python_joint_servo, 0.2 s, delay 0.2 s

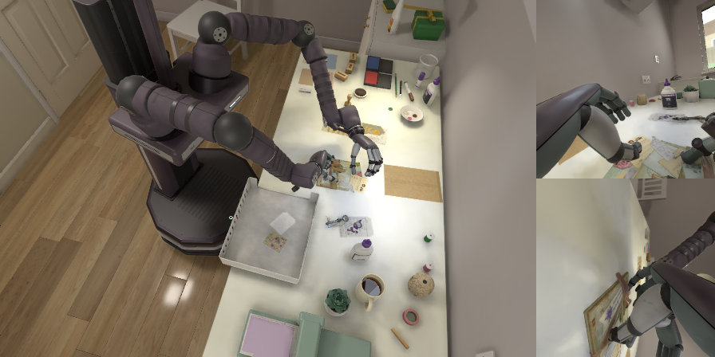R joints -2 76 6 95 -98 -31 -45, 602 149 13, 53 49 -69, -67 74 1, 50, tips 12 -2 142, 14 90 141, 7 36 72, -9 33 63, -22 33 57. L joints 56 85 40 86 -110 -33 36, 708 176 50, 34 -72 -60, -76 17 -63, 50, tips 15 -9 139, 21 -75 141, 4 -75 141, -12 -75 136, -28 -77 121. Torso joints 539. Camera 786 -651 1131, -28 48 -83, 86 52 0
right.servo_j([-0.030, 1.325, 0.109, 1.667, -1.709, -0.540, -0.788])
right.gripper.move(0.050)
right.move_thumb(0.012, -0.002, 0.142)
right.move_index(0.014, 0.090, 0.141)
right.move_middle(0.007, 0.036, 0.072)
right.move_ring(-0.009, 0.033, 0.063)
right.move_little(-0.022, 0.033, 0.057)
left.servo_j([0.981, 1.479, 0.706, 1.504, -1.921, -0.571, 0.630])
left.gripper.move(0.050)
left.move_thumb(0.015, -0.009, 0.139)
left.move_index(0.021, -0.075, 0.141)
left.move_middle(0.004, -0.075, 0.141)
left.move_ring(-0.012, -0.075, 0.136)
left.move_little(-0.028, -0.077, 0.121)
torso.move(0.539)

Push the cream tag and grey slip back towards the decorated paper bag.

right.servo_j([-0.030, 1.328, 0.106, 1.664, -1.710, -0.538, -0.786])
right.move_thumb(0.015, -0.003, 0.140)
right.move_index(0.015, 0.088, 0.141)
right.move_middle(0.007, 0.036, 0.070)
right.move_ring(-0.009, 0.035, 0.062)
right.move_little(-0.023, 0.034, 0.055)
left.servo_j([0.974, 1.482, 0.707, 1.497, -1.921, -0.570, 0.632])
